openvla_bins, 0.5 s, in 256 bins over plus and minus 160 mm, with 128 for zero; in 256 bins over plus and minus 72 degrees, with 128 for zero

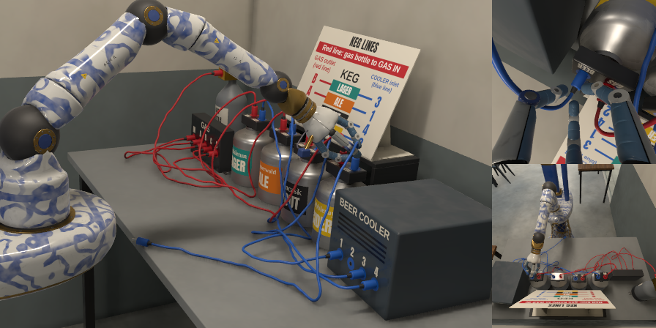R 257 -32 1536, 75 57 33, -22 -26 94, 25, tips 0 -19 146, 20 10 147, -17 10 147. Base. Camera 1478, 6 -94 -33

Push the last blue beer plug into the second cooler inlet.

82 88 106 129 128 131 41 128 128 128 126 127 127 128 128 128 128 128 128
